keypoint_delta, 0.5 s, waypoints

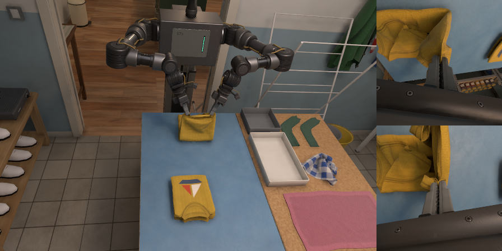R 91 890 1043, 39 91 -16, 25 -27 -93, 3. L 226 890 1060, -34 91 -24, -4 -27 -96, 3. Base. Camera 1889, 8 68 73, 99 -11 0

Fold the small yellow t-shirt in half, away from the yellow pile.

R495518546498501491501501502 L495519545498498498504500497 B500500500
